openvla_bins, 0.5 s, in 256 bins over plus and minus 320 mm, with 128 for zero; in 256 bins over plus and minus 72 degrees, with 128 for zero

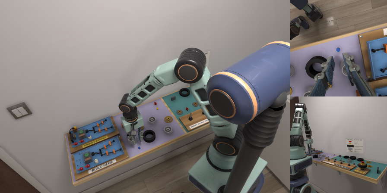R -43 229 1111, 12 71 69, -91 35 -21, 25. Base. Camera 1005, -11 -71 -70

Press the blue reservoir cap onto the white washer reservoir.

130 138 133 128 128 128 41 128 128 128
